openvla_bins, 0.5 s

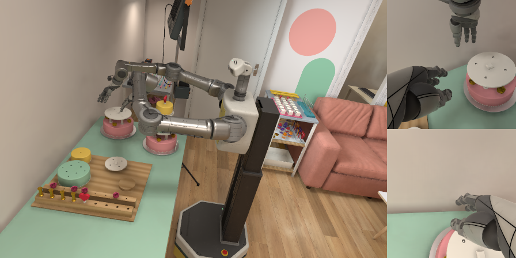R -541 -163 1640, -2 98 18, -81 -12 58, 45, tips 26 88 116, 35 144 115, 6 155 121, -23 146 116. L -338 -131 1557, 4 68 74, 100 -1 -4, 42, tips 27 -89 116, 35 -144 116, 6 -150 126, -23 -144 117. Base. Camera 1027, 15 -85 -50

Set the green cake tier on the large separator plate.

136 132 79 101 138 138 110 128 128 128 128 128 128 128 128 128 128 128 128 130 174 110 167 79 99 107 128 128 128 128 128 128 128 128 128 128 128 128 128 128 128
